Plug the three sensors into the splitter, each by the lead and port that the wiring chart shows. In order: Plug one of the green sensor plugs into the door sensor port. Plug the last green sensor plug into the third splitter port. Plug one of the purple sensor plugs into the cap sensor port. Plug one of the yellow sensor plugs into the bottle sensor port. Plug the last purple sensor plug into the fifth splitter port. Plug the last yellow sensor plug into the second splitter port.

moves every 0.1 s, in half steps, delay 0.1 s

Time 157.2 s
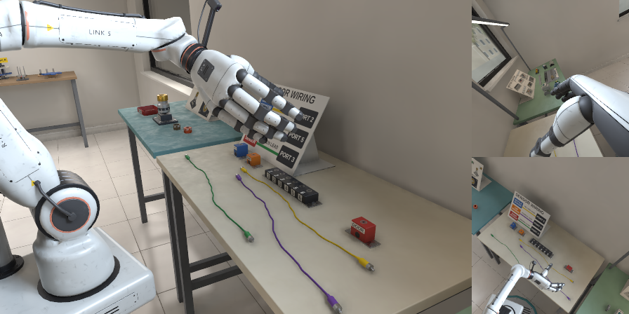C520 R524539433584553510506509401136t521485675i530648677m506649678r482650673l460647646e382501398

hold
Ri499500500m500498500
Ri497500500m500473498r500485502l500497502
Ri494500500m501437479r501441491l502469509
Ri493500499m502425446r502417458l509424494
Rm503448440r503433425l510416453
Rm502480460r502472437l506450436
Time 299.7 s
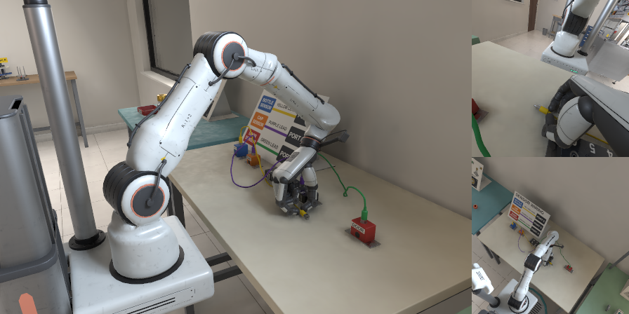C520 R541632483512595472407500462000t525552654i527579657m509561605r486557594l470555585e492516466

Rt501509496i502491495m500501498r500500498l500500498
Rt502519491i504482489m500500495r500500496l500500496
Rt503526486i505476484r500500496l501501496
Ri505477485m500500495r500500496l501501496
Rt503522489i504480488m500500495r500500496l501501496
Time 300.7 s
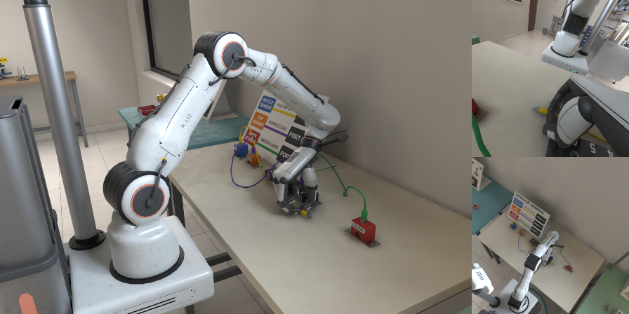C520 R541632483512595472407501462000t524555653i527574655m509562594r486558584l470558576e492516466

R498480497t501506497i501494497m500500502r500501501l500500502
R497468499500498500500t501504499i501496499m500500503r500500502
R497470499498490501500t501503499i501497499m500499504r500500503l501499503
R496478498496482501500
R494480499492474503500i500496498m500500502r500500502
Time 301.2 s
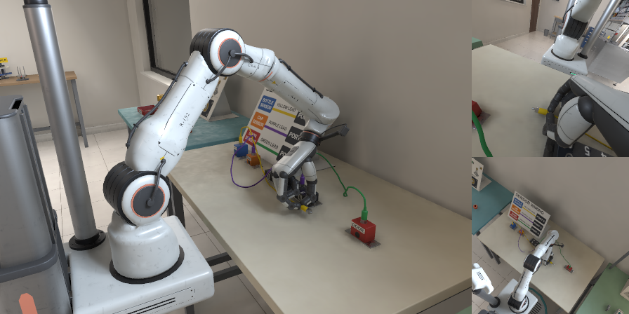C520 R541627483513595472409500459000t524554654i527575657m509562596r486559586l469557578e490514465

R493474500491468504500
R493470500490464502500m500500501l500500501
R493470500490464502500
R492472503488464504500m500500502r500499501
R492472503486464505500
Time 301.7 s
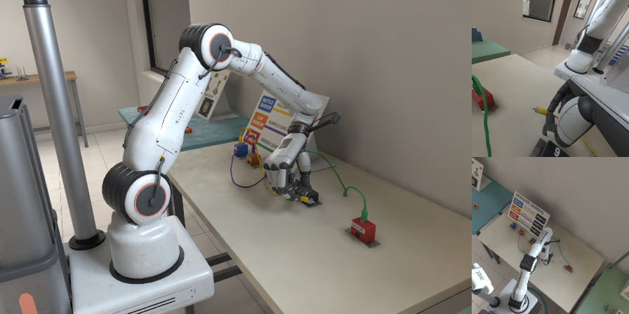C520 R540620483519594470425494434000t524554654i526575657m509561598r486558588l469557580e484512466

R492472503486466505500
R492472503486464505500r500500501l501499501
R493472505486464505500
R495472506485466506500
R493474507485466506500
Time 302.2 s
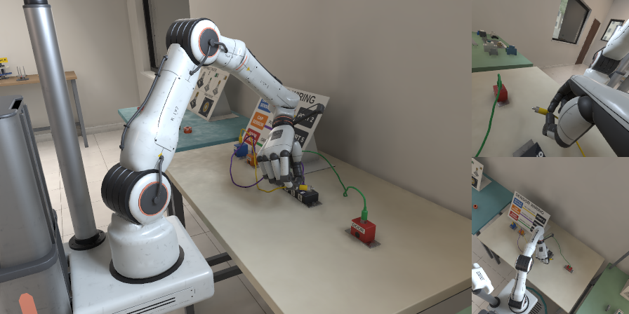C520 R539612485525591467452482414000t524554654i526575657m509561600r486558589l470556581e476509468

R493474507485466506500
R493474507485468506500
R492474510485466506500
R494476512485466506500
R495476513483468507500
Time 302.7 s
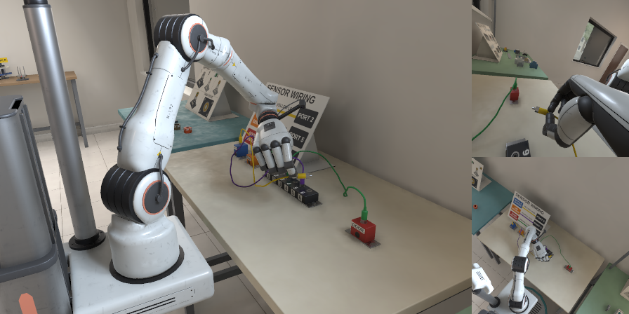C520 R538605488530588464484467407000t524554654i526575657m509561600r486558589l470556581e470506468

R496478515483468507500
R497478517482468505500
R495478518482466505500
R496480519483466507500
R498482521483468507500
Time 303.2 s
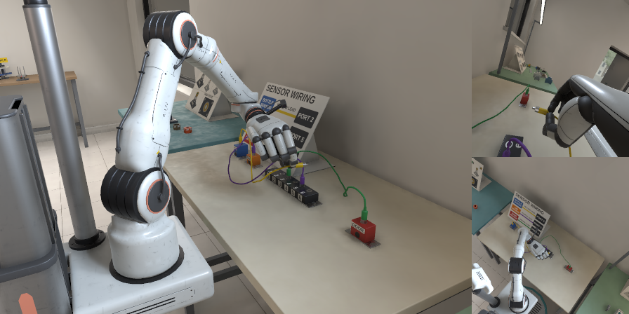C520 R537599493537584460515452413000t524554654i526575657m509561600r486558589l470556581e464504468

R498482521480468506500
R499482523480468506500
R498484526480468506500
R498486526480470506500
R500488524480470506500
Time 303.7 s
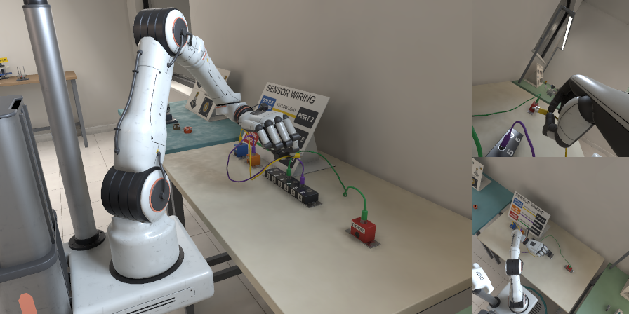C520 R537594500543579457544440433000t524554654i526575657m509561600r486558589l470556581e459503467

R499488527479470505500
R498488528479470505500
R498490528478470508500
R499490527478470508500
R498494528477470506500
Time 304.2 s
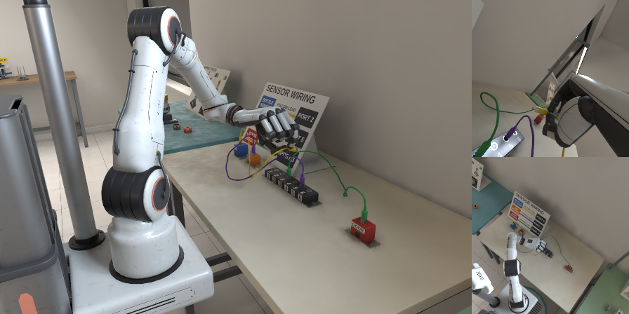C520 R537591508550573454563433461000t524554654i526575657m509561600r486558589l470556581e456502466

R498496528477470506500
R499496530477472506500
R499498530476472504500
R498500528476472504500
R498502528477472506500
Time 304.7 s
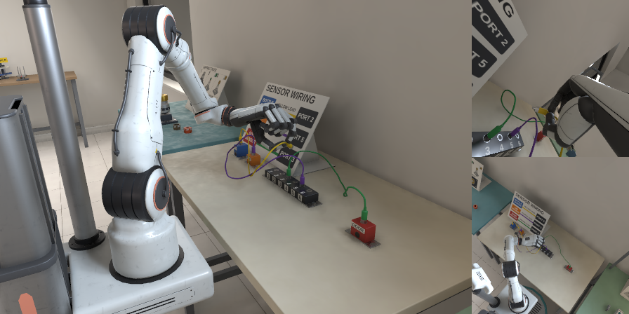C520 R537590516559566453573432496000t524554654i526575657m509561600r486558589l470556581e454502466

R498502528476472507500
R499504527475472505500
R500508524476472504500
R500510524475474505500
R500510524473474504500
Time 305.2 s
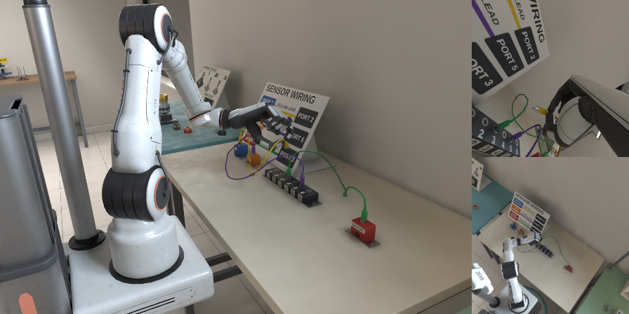C520 R537591525568557454573439532000t524554654i526575657m509561600r486558589l470556581e452501464

R500510522476476504500
R499506513487484502500
hold
R499498496501498502500m500500501
hold
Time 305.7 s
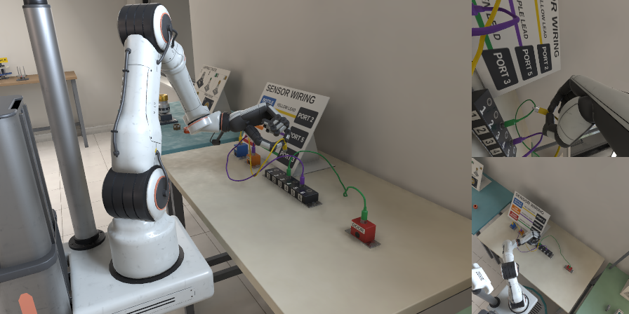C520 R537593530574551456567448553000t524554654i526575657m509561600r486558589l470556581e452501464

R501498497m500501500r500500499
Rl500501499
hold
hold
hold
R501498497
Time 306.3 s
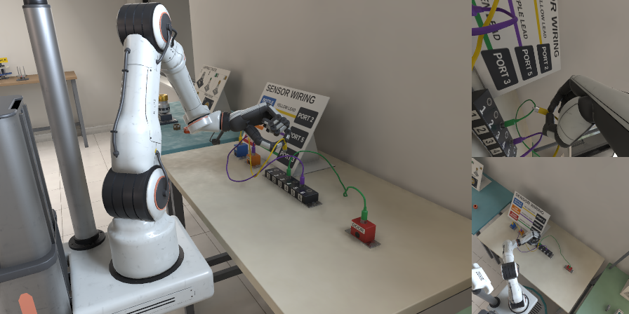C520 R538593530574552456568449553000t524554654i526575657m509562600r486558589l469557580e452500463

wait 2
R500506507488490501500
R501514516476480504500
R501516519472474505500
R501516519472474502500
R500518514472474502500
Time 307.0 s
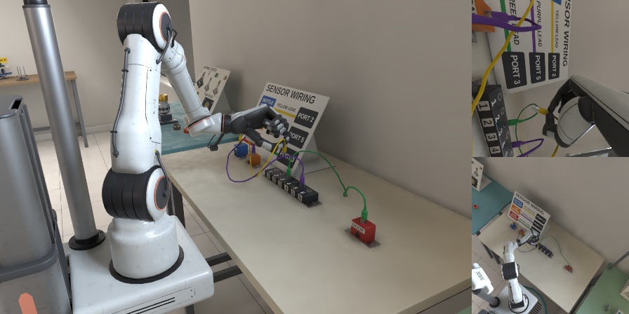C520 R538595533579546459560461570000t524554654i526575657m509562600r486558589l469557580e452500462

R500520514472474505500
R501520512473474504500l501500501
R501520512473474504500m499500501r500500501
R502520506473476504500
R502520503473476504500
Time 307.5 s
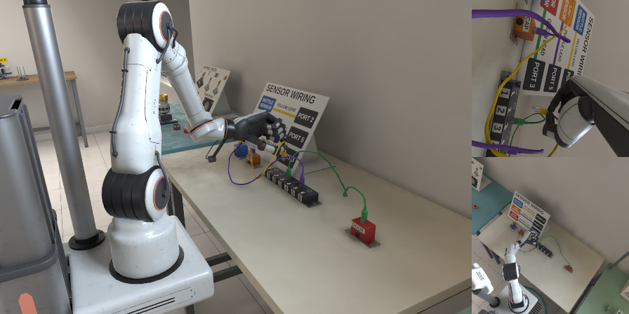C520 R539601538586538467541485590000t524554654i526575657m509562600r486558589l470557581e453500461

R501518502478480503500m500500501
R500514500484484501500
R500506500491492501500
hold
hold
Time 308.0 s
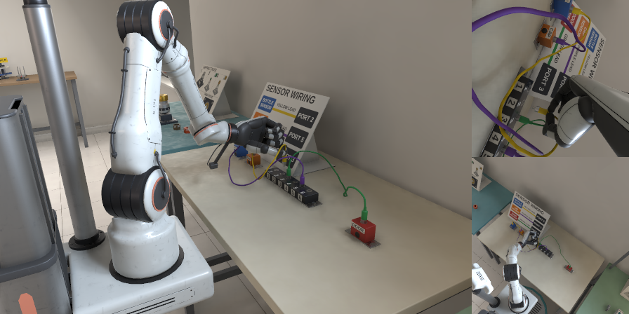C520 R539605539590534473529500596000t524554654i526575657m509561600r486558589l470557581e454499459

Rm500500499r499500499l500500499
R499500496
R495510496
R492520498
R493522500
R496518498
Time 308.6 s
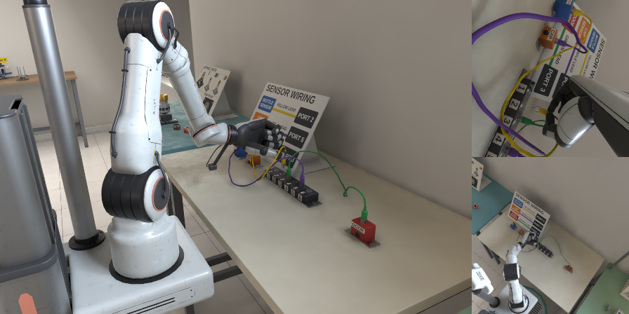C520 R538607539590535473529500596000t524554654i526575657m509561600r486557589l469557580e454500461

hold
R501502497
hold
hold
R501500497
R502504499
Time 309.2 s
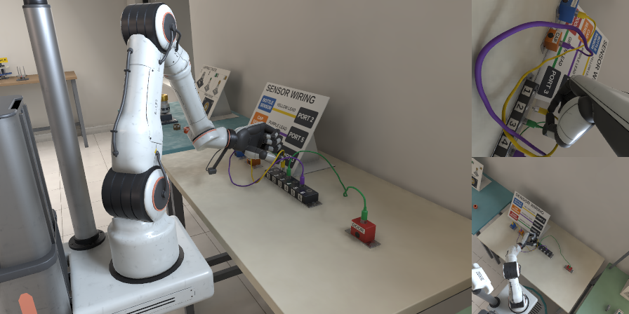C520 R538610539590534473529500596000t524554654i526575657m509561600r486557589l469557580e454500463

R502508499
R501508497
R501508497
R499506498
R497506495
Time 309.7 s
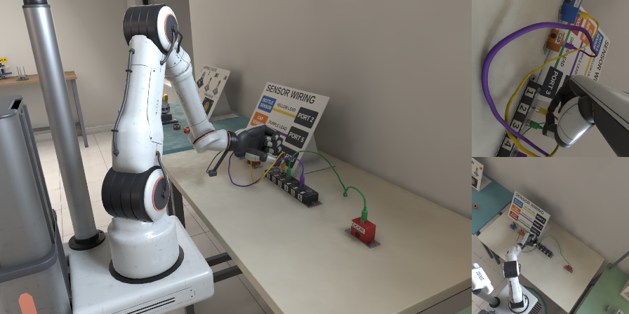C520 R538612539590534473529500596000t524554654i526575657m509561600r486557589l469557580e455501464

R496508491
R496512491
R497516492
R498520494l501500500
R500522493m500500501r500500501
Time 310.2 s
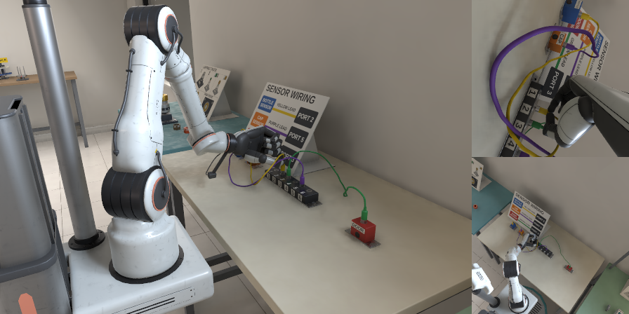C520 R537613539590535473529499596000t524554654i526576657m509561600r486557589l469557580e455502465

R501522494
R502526492l500500501
Rt501504499
hold
R501514494
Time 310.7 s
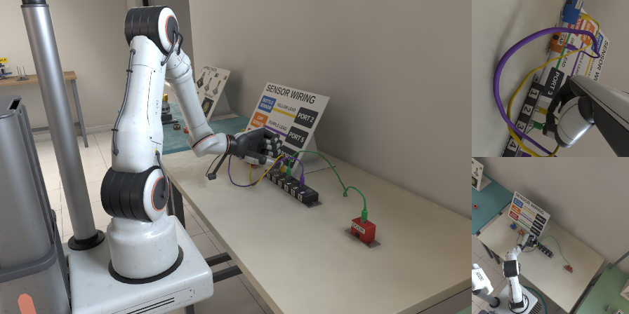C520 R537614539590535473529498596000t524554654i526576657m509561600r486557589l469557581e455502466

R499502496
R499496496
R502494496
R501498497t501504498
R501502497l501500499
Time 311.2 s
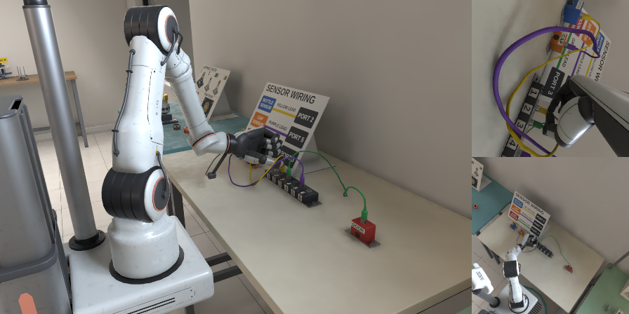C520 R537614538590535473529500596000t524555655i526576657m509561600r486557590l469557581e455502465

R501504497
Rr500500499
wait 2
R499508496
R499516496r500500501l500500501
R499522496
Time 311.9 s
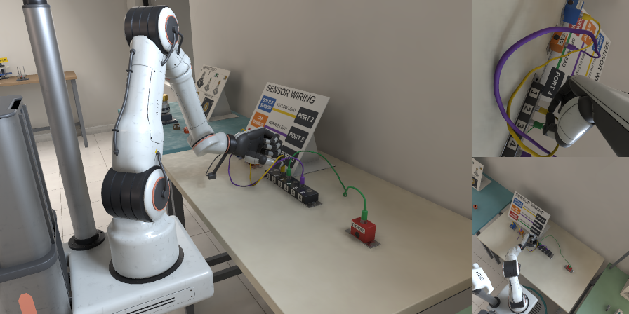C520 R537614538590534473529499596000t524555654i526576657m509561600r486557589l470557580e455502466

R500528493
R500536493
R500540493i501495497
R500542493t501505498i501494497m500501500r500501499l501500499
R500540493
R498524494t502503499i501495499m500500499
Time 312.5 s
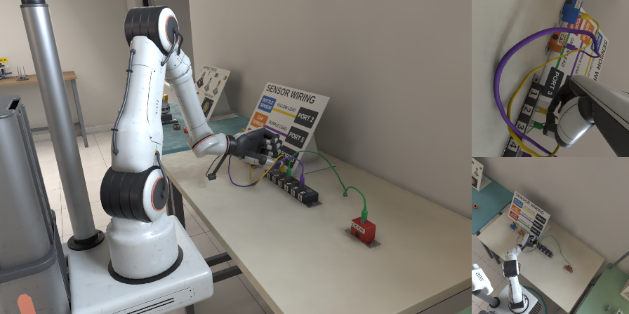C520 R537614538590535473529497596000t523555654i526576656m509562600r486558589l469557581e455502467

R498510494
R499506496
R499504496
R499506496t501505498i501494497
R499510496
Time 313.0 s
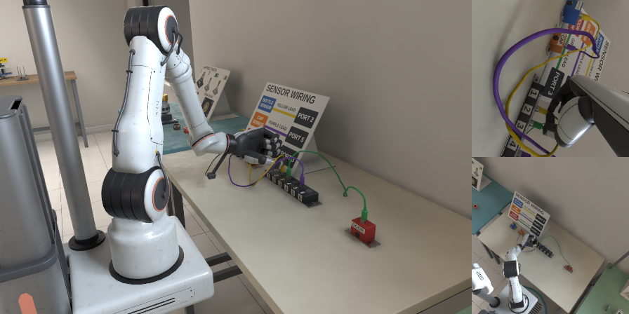C520 R537614538590535473529500596000t524555654i526576657m509562599r486558589l470557580e455502465

Rt501506497
Rt501503499i501496498
Rm499500501
hold
Rm500500501r500500501l500500501
Rt501501499i500499498m500500502l500499501
Rt500498500i499504499m500500503r500500503l500500502
Rt500495501i499508500m500500503r500500503l500500502
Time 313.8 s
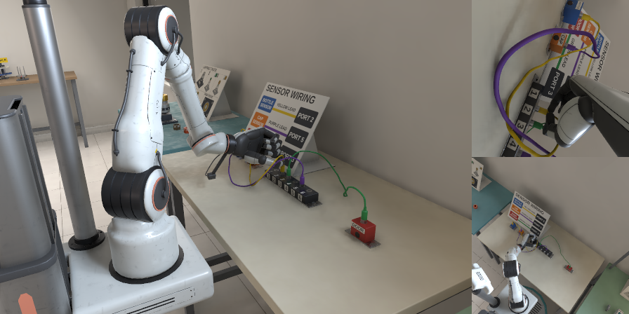C520 R537614538590535473529499596000t524555654i526576657m509561601r486558590l469556581e455502466

Rt501494501i499508501m500500503r500500503l501500502
Rt501495501i499507501r500499502
Rt503496501i500502500l501499501
hold
R498504497t504494502i499502500l500500501
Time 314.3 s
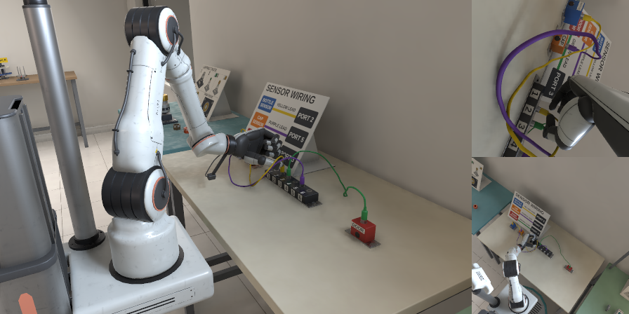C520 R537615539590535473529500596002t522550654i525585657m509561605r486557594l470556584e455502466

R487504499t505489502i499506500
R475500503t502492501i499505500
R466486507t499498500
R462474509t498502499
R461458510
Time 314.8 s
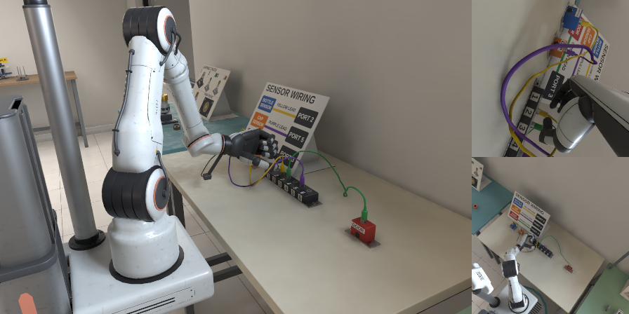C520 R532614539590534473529500596014t526541655i525590657m509561605r486557594l470556585e453502466

R462444509t500499500i500502500
R468432503504500499500t499493500i499507500
R471424496506500498500t498488503i498512503
R468418488506502498500t496488508i497512507
R463416482i498508507
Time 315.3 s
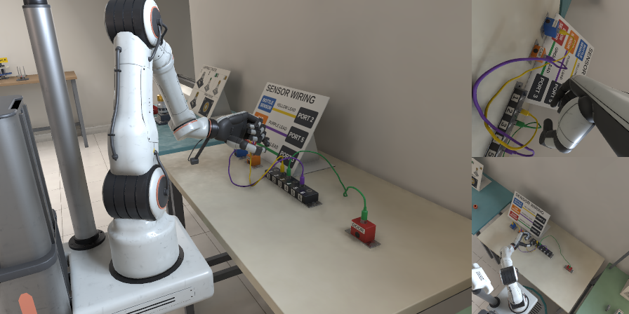C520 R523598541590534474528497596023t524536656i524598658m509561605r486557594l470556585e448497454

R457416474502502499500
R455424463501504497500
R452430455497504499500t500499501
R451434451496504501500
R454438447494502502500t501499500
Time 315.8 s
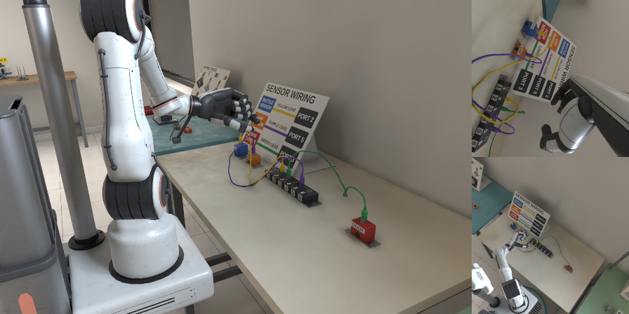C520 R511577534590534474529496596034t520528663i521606665m509561605r486557594l470556585e444494432

R458448446
R467458452497500502500t501500500
R475466464497500502500
R487480477
R497494492498502501500
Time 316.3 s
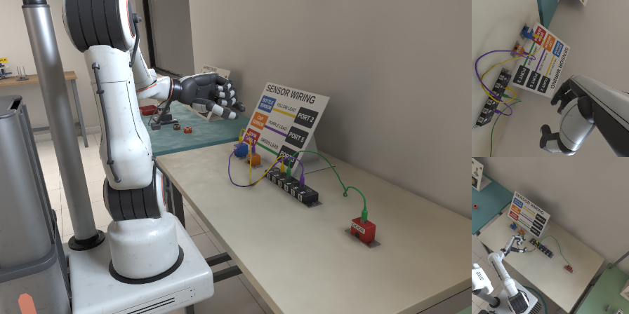C520 R500564521590534474528499596035t522527663i521606665m509561605r486557594l470556585e447496411

hold
hold
hold
hold
hold
